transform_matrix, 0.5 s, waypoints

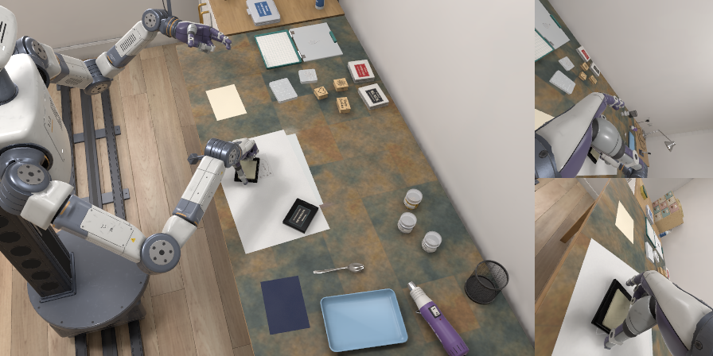R 620 -62 24, 32 -12 -94, 34 94 0, 72, tips 15 -12 123, 15 106 124, 6 43 74, -10 40 66, -21 39 60. L 583 201 297, 16 -97 17, -95 -10 28, 96, tips 15 12 123, 23 -106 124, 6 -106 125, -10 -40 66, -21 -39 60. Base. Camera 432 -1027 1321, 15 57 -81, 97 -26 -1
right matrix: -0.885 0.337 0.322 0.620 0.316 0.941 -0.119 -0.062 -0.343 -0.004 -0.939 0.024; gripper: 0.072; thumb: 0.015 -0.012 0.123; index: 0.015 0.106 0.124; middle: 0.006 0.043 0.074; ring: -0.010 0.040 0.066; little: -0.021 0.039 0.060
left matrix: 0.259 -0.953 0.155 0.583 0.210 -0.101 -0.972 0.201 0.943 0.285 0.174 0.297; gripper: 0.096; thumb: 0.015 0.012 0.123; index: 0.023 -0.106 0.124; middle: 0.006 -0.106 0.125; ring: -0.010 -0.040 0.066; little: -0.021 -0.039 0.060
base: 0.000 0.000 0.000

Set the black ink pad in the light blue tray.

right matrix: -0.884 0.338 0.322 0.620 0.316 0.941 -0.119 -0.061 -0.344 -0.004 -0.939 0.014; index: 0.016 0.106 0.124
